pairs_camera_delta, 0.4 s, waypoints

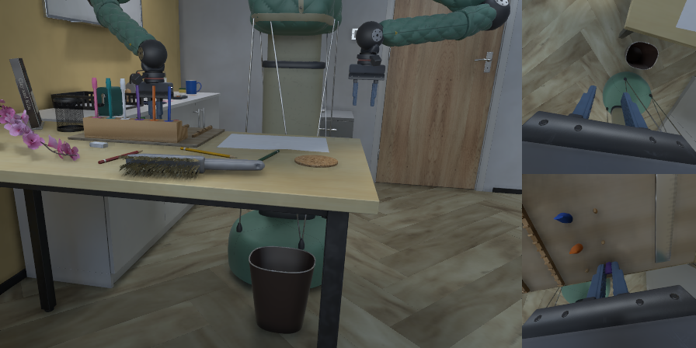R -346 -178 1288, -2 96 27, -98 -7 16, 12. L 341 -239 1300, -3 96 28, -98 -7 17, 46. Base. Camera 958, 2 -96 -27

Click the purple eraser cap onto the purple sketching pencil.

R: position x=+5 y=-39 z=-35 rotation rx=-7.0 ry=-0.5 rz=+1.1 grip=-12 | L: position x=+0 y=+0 z=+0 | base forward=+0 left=+0 turn_left=+0.0
